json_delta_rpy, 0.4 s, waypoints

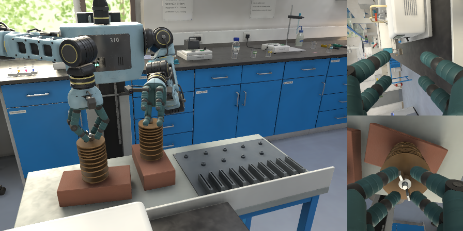R 544 -96 193, 0 0 -100, 18 -98 0, 13, tips 18 -15 131, 19 14 131, -19 15 131, -19 -14 131. L 604 64 252, 90 -33 -28, -26 9 -96, 35, tips 18 26 131, 19 -26 131, -19 -26 131, -19 26 131. Base. Camera 1255 -88 534, -87 28 -39, 31 95 0

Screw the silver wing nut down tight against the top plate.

{"right": {"position": {"x": -0.2, "y": 0.5, "z": -0.5}, "rotation": {"roll": 0.0, "pitch": 0.2, "yaw": -60.9}, "grip": 0.11, "thumb": {"thumb_x": 0.0, "thumb_y": 1.2, "thumb_z": 0.0}, "index": {"index_x": 0.0, "index_y": -0.1, "index_z": 0.0}, "middle": {"middle_x": 0.0, "middle_y": -0.6, "middle_z": -0.2}, "ring": {"ring_x": 0.0, "ring_y": 0.2, "ring_z": 0.1}}, "left": {"position": {"x": -0.2, "y": 0.0, "z": 0.0}, "index": {"index_x": 0.0, "index_y": -0.1, "index_z": 0.1}, "middle": {"middle_x": 0.0, "middle_y": -0.1, "middle_z": -0.1}, "ring": {"ring_x": 0.0, "ring_y": -0.3, "ring_z": -0.1}}, "base": {"forward": 0.1, "left": 0.0, "turn_left": 0.0}}
